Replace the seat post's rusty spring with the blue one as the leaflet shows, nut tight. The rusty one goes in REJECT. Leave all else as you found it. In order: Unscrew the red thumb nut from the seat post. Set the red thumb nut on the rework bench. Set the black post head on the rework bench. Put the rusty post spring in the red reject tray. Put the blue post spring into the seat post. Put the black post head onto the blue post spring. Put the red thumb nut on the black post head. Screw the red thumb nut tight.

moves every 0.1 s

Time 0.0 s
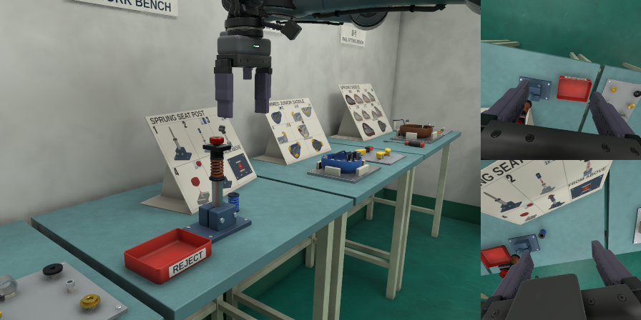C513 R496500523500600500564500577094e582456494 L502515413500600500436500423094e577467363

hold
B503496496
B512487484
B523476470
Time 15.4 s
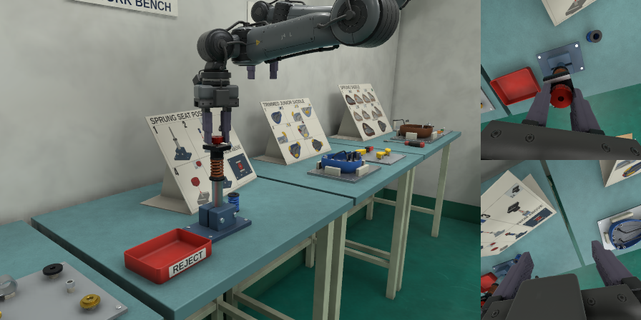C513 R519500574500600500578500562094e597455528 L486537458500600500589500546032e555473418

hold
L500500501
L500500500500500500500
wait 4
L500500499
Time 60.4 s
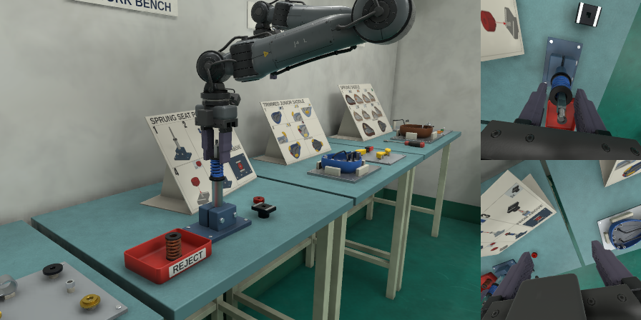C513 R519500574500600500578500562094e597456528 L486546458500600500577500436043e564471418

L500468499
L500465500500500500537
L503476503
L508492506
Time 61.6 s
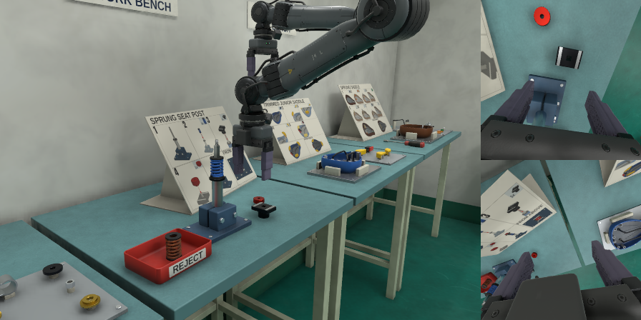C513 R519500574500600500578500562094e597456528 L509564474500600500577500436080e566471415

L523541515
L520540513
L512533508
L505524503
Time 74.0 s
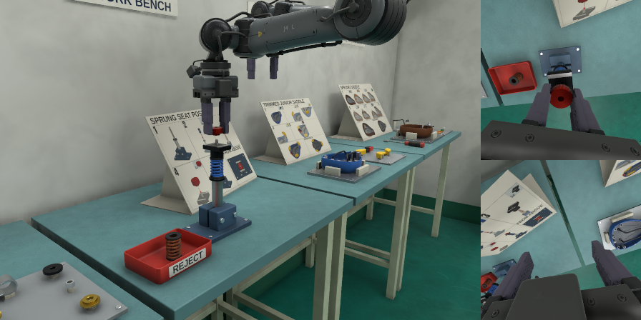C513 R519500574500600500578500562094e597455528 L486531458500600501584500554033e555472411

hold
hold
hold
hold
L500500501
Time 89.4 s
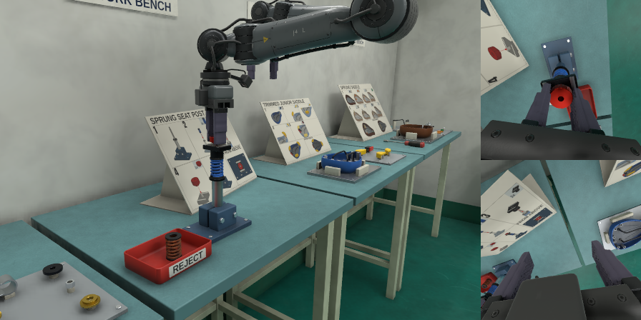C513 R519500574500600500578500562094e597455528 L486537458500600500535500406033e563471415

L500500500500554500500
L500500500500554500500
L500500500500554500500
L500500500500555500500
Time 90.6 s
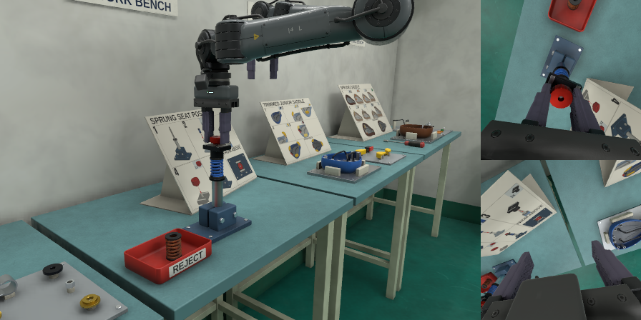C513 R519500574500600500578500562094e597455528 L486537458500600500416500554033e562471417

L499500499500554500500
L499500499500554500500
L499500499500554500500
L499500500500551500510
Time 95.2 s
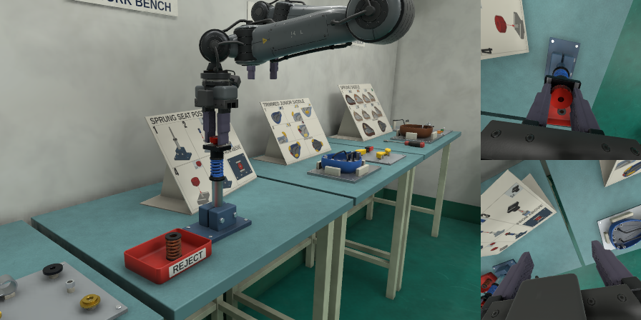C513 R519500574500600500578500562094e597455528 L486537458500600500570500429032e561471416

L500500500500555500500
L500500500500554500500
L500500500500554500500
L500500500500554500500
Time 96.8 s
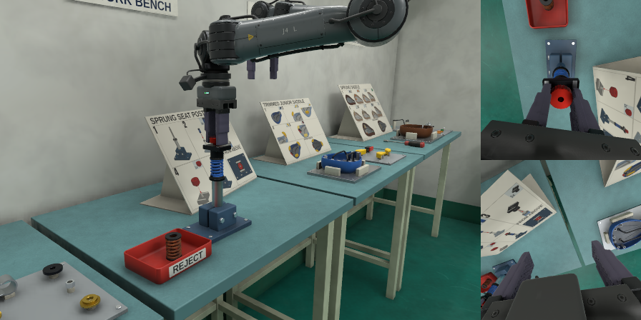C513 R519500574500600500578500562094e597455528 L486537458500600500445500584032e559472418

L499500500500554500500
L499500500500551500511
L499500500500532500500
hold
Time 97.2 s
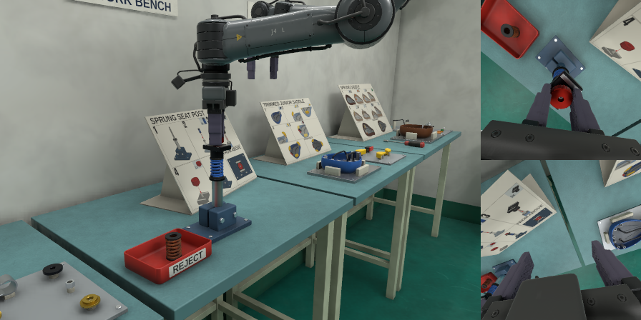C513 R519500574500600500578500562094e597455528 L486537458500600500511500599032e555473419

hold
hold
L500500500
L501500500500500500500
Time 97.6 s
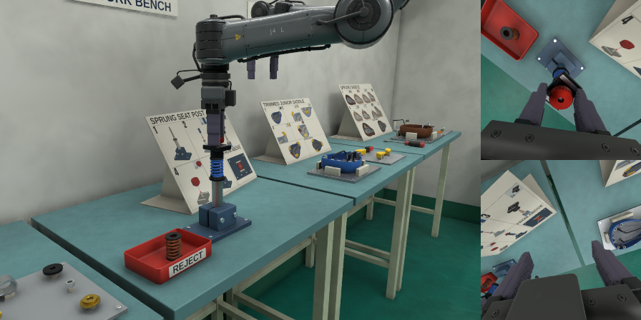C513 R519500574500600500578500562094e597455528 L486537458500600500511500599043e555473419

hold
hold
L500500500500477500500
L500500500500454500500
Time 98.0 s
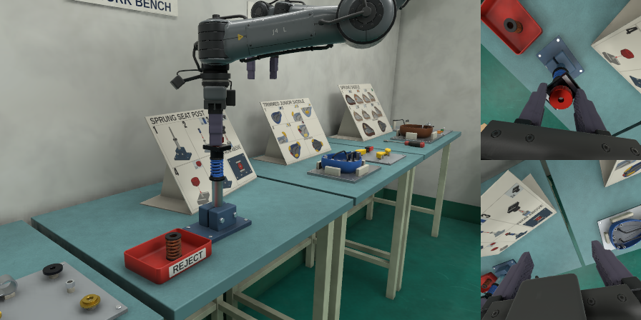C513 R519500574500600500578500562094e597455528 L486537458500600500487500599043e556473419

L500500500500446500500
L500500500500446500500
L500500500500446500500
L500500500500446501500
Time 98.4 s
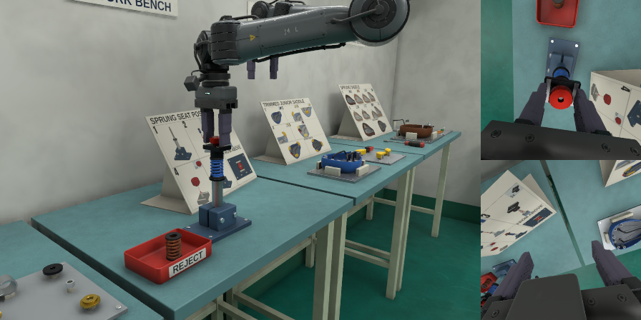C513 R519500574500600500578500562094e597455528 L486537458501600500418500558043e561472418

L500500500500447501500
L500500499500447500500
L500500500500446500500
L500499501500446500500
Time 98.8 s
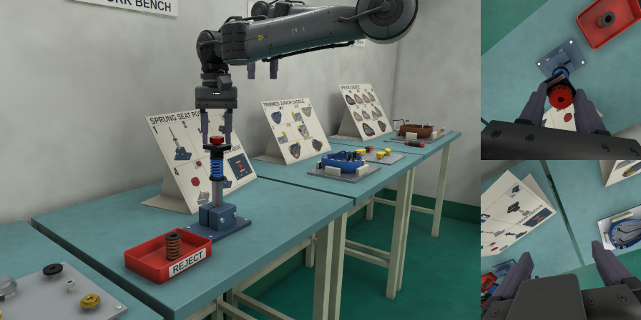C513 R519500574500600500578500562094e597455528 L486537458500600500402500479043e564471416

L500500500500447500500
L500500500500446500500
L500500500500446500500
L500500500500446500500
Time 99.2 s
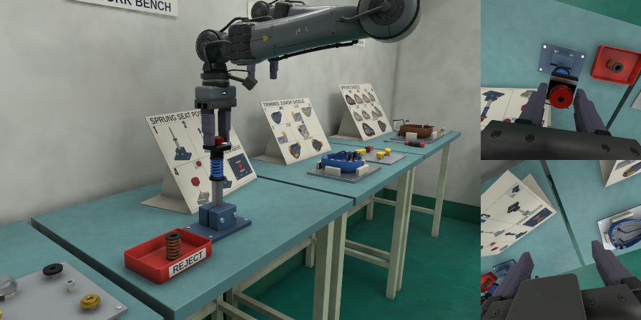C513 R519500574500600500578500562094e597455528 L486537458500600500449500414043e565471415

L500500500499446500500
L499500500499446500500
L499500500500447500500
L500500500500447500500
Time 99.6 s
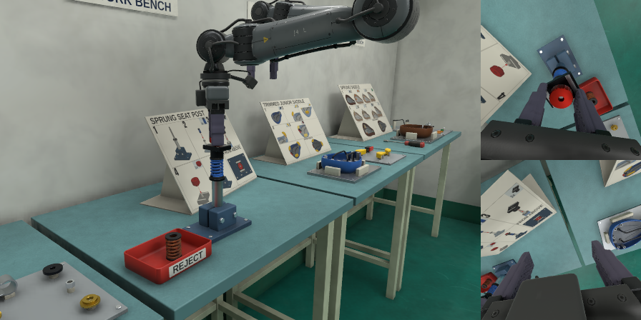C513 R519500574500600500578500562094e597455528 L486537458500600500518500402043e563471415

L500500500500446500500
L500500500500446500500
L500500500500446500500
L500500500500446500500
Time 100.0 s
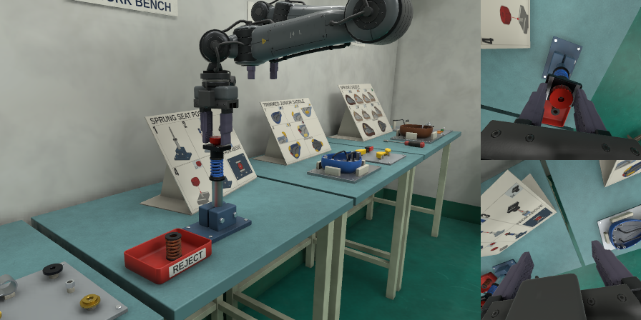C513 R519500574500600500578500562094e597455528 L486537458500600500585500447043e561472417

L500500500500447500500
L500500500500447500500
L500500500499446500500
L500500500499449500477e491502501
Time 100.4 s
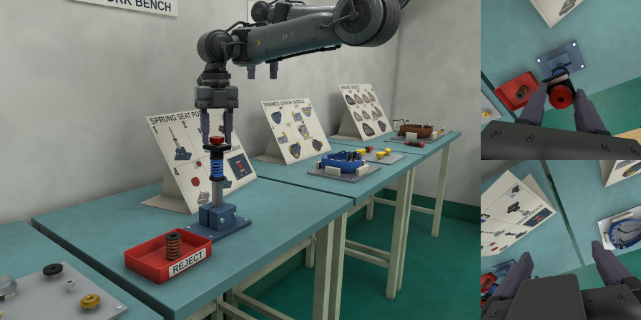C513 R519500574500600500578500562094e597455528 L486537458500600500593500536043e556472420

L500500500500468500500
L501501499500487500500
hold
hold
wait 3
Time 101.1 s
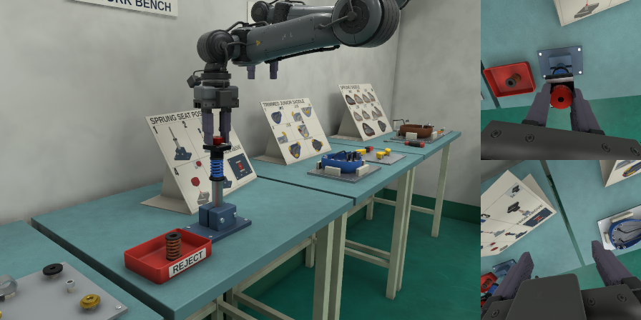C513 R519500574500600500578500562094e597455528 L486537458500600500584500554033e556473420

L500500500500523500500
L500500500500546500500
L500500500500554500500
L500500500500555500500
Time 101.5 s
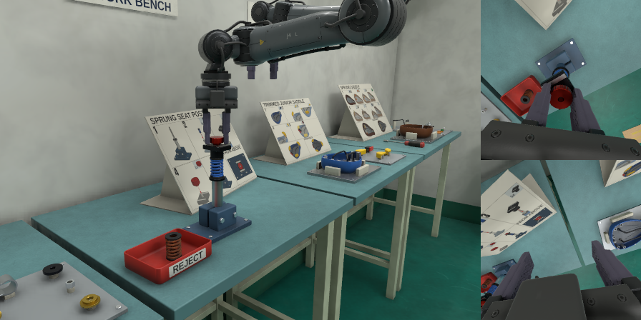C513 R519500574500600500578500562094e597455528 L486537458500600500600500503033e559472418

L500500500500555500500
L500500500500555500500
L500500500499555500500
L500500500500555500500
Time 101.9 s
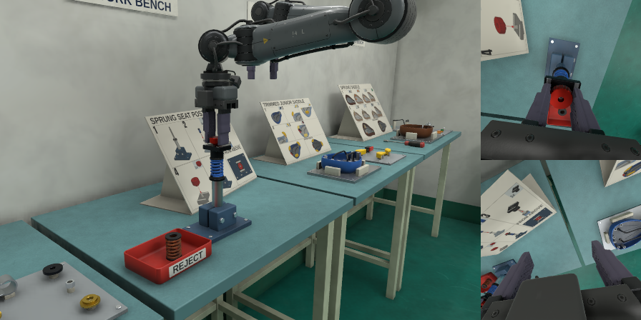C513 R519500574500600500578500562094e597455528 L486537458500600500569500428033e562471415

L500500500500554500500
L500500500500554500500
L499500500500554500500
L499500500500554500500
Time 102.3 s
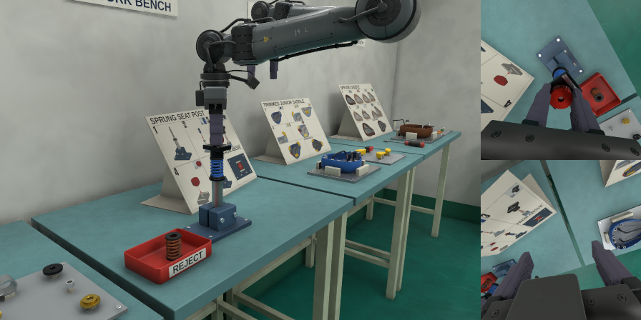C513 R519500574500600500578500562094e597455528 L486537458500600500493500400033e564471415

L499500500500554500500
L500500500500554500500
L500500500500554500500
L499500500500554500500
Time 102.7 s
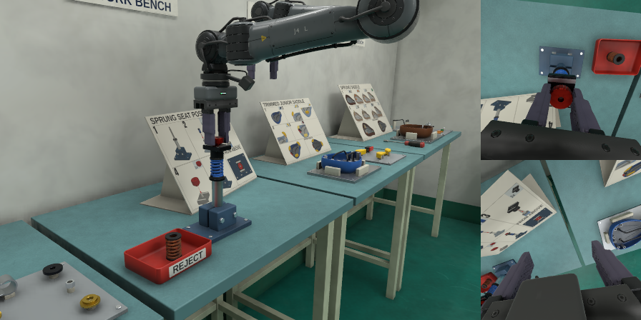C513 R519500574500600500578500562094e597455528 L486537458500600500422500438033e564471415

L499500500500554500500
L499500500500554500500
L500500500500554500500
L500500500500554500500
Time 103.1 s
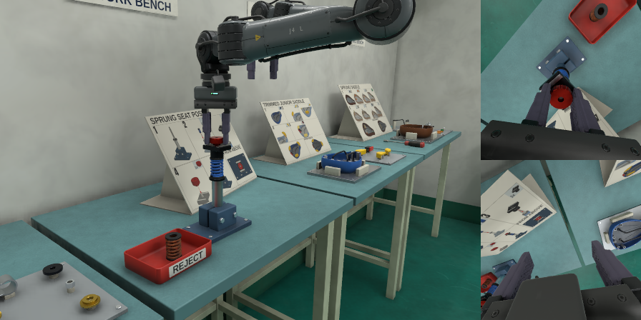C513 R519500574500600500578500562094e597455528 L486537458500600500401500516033e562471416

L500500500500554500500
L500500500500555500500
L500500500500555500500
L500500500500554500500
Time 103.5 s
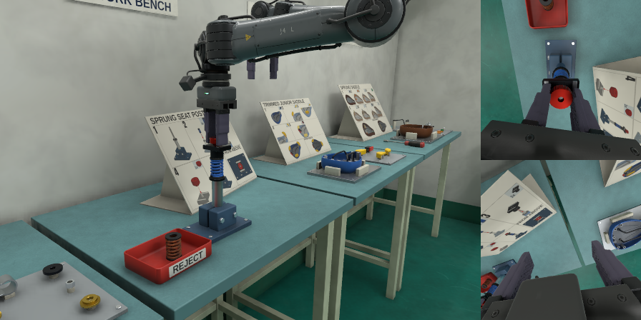C513 R519500574500600500578500562094e597455528 L486537458500600500445500584033e558472418

L499500500500554500500
L499500500500551500500e493502503
L500500500500489500500e503500499
hold
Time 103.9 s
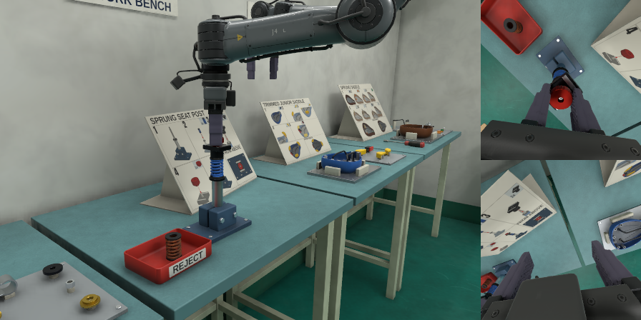C513 R519500574500600500578500562094e597456528 L486537458500600500498500600033e556473419

hold
hold
hold
L501500500500511500500
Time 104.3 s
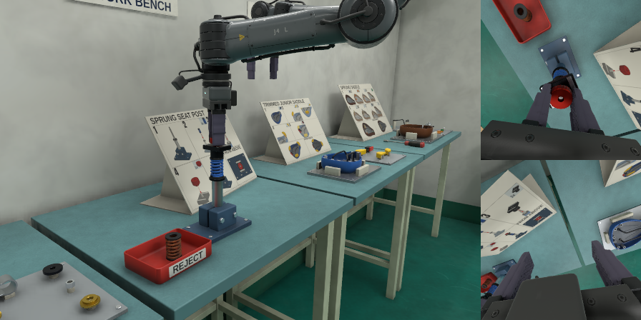C513 R519500574500600500578500562094e597455528 L486537458500600500474500597032e556473418

L501500500500522500500
L500500500500527500500e497500502
L499500500500528500500
L500500500500528500500e500500501
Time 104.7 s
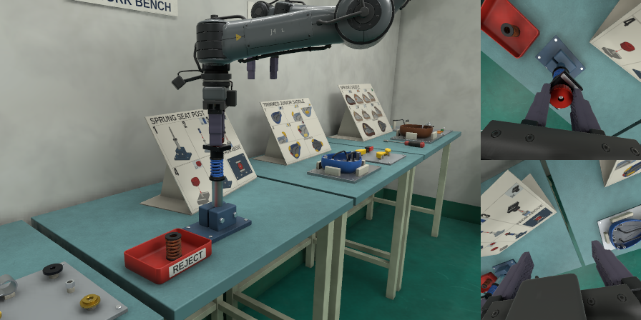C513 R519500574500600500578500562094e597455528 L486537458500600500513500599033e555473419

L500500500500526500523
L500500500500516500500e502499500
hold
hold
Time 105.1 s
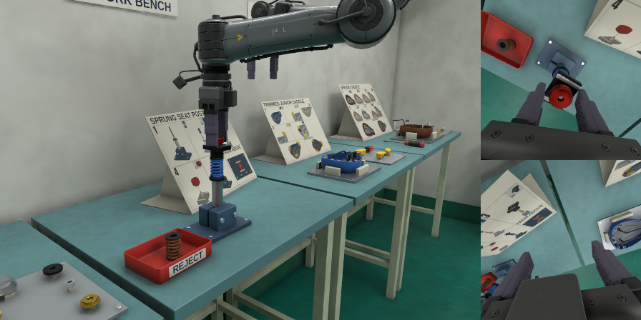C513 R519500574500600500578500562094e597455528 L486537458500600500531500595055e555473419

L500500500
hold
hold
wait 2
Le507499500
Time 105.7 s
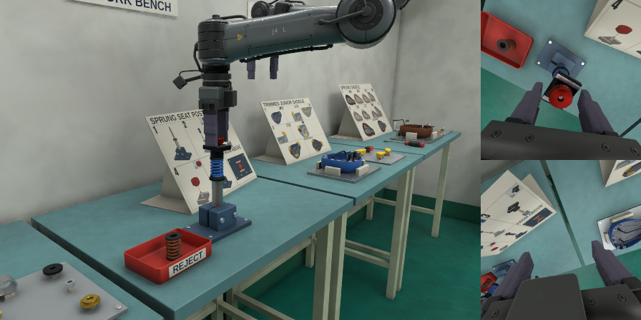C513 R519500574500600500578500562094e597455528 L486537458500600500531500595056e555473419

Le511498498
Le511498497
Le509498495
Le508498495
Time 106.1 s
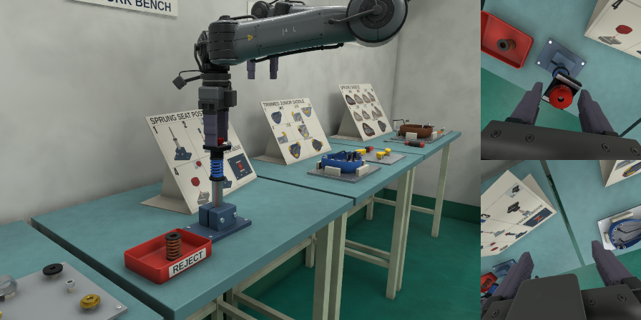C513 R519500574500600500578500562094e597456528 L486537458500600500531500595056e560472418

Le508498495
hold
L500499500500499500514e505498497
L500496500500495500500
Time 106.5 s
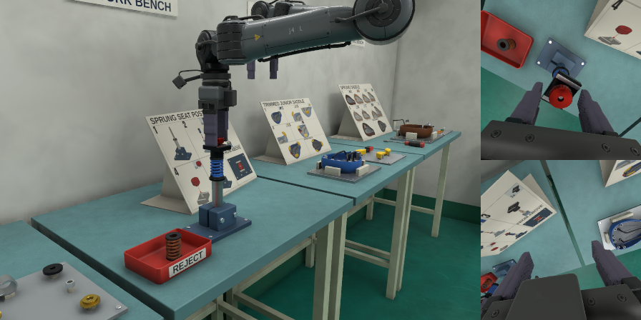C513 R519500574500600500578500562094e597455528 L486537458500600500530500595056e563471417

L501492500500490500500
L499489501500485500500
L499488501500483500500
L500488502500482500500
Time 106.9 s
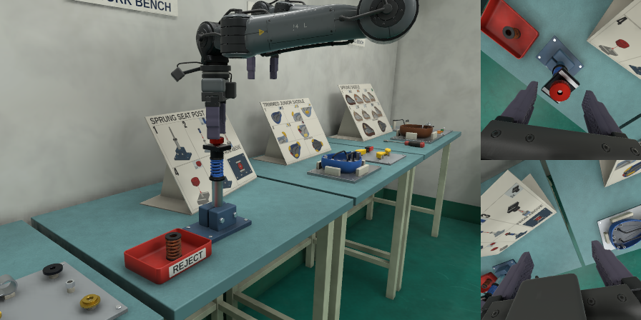C513 R519500574500600500578500562094e597455528 L486532459500600500508500600070e565471419

L501489502499482500500
L500489504500482500500
L499490504500482500500
L500490505500482500500
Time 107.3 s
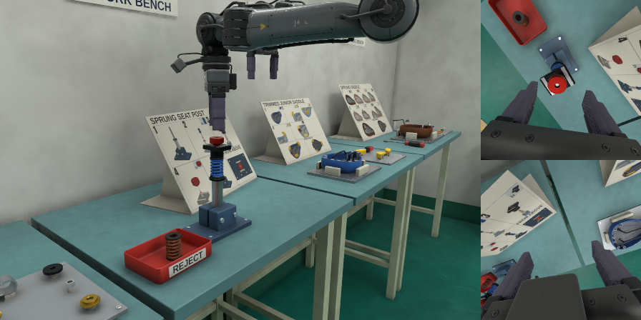C513 R519500574500600500578500562094e597455528 L486527460500600500479500598070e566471419

L500491505500482500500
L500492505500482500500
L500492506500482500500
L500492507500482500500
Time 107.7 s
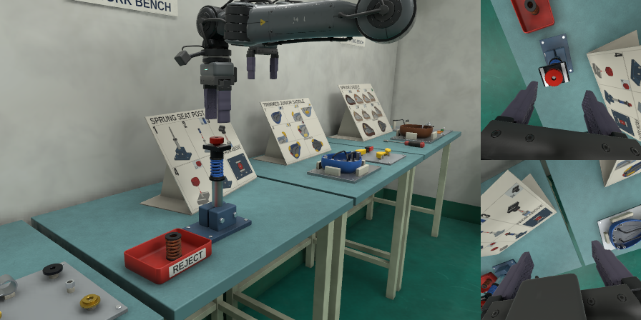C513 R519500574500600500578500562094e597455528 L486524463500600500453500588070e565471419

L500493508500482500500
L500494509500482500500
L500495509500482500500
L500495509500482500500e490502494
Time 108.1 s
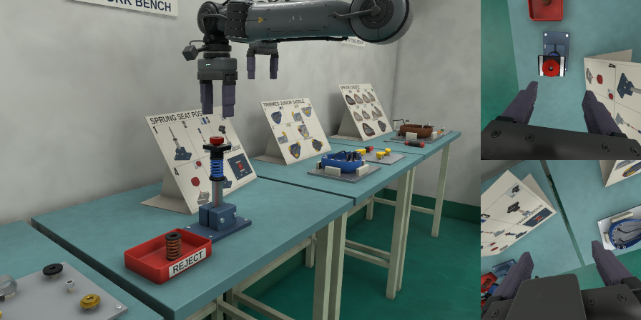C513 R519500574500600500578500562094e597455528 L486521467500600500430500572070e562471418

L500495510500482500500
L500496510500482500500
L500497510500484500500
L500498508500488500500
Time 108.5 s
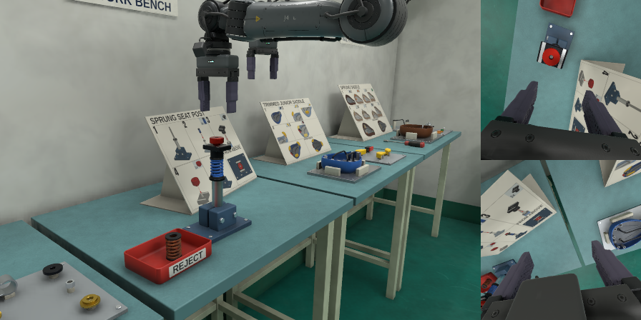C513 R519500574500600500578500562094e597456528 L486519471500600500415500552070e558472416

L500499506500492500500
L500500503500496500500
hold
hold
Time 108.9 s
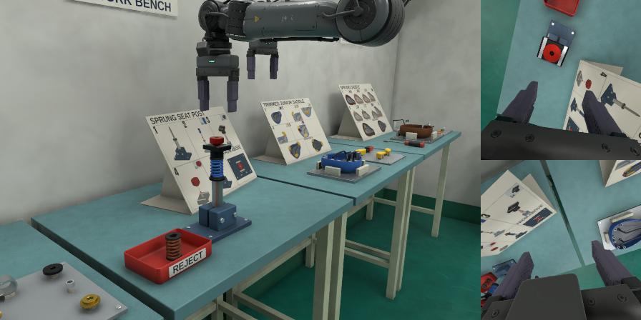C513 R519500574500600500578500562094e597455528 L486519472500600500412500547070e556472415

hold
hold
hold
hold
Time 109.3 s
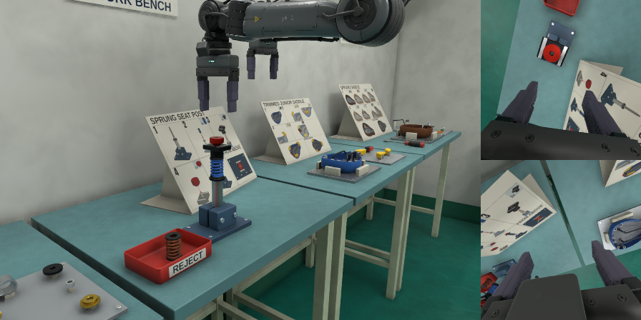C513 R519500574500600500578500562094e597455528 L486519472500600500412500547070e557472416

hold
hold
hold
hold
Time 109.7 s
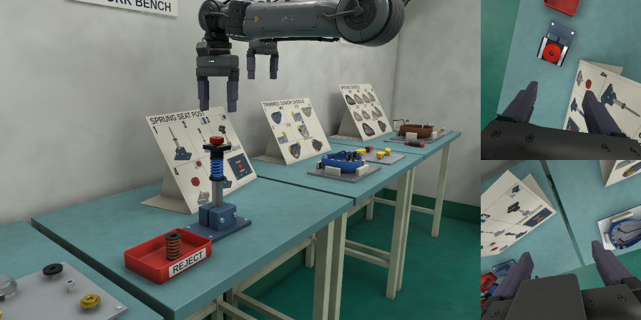C513 R519500574500600500578500562094e597455528 L486519472500600500412500547070e557472416

done
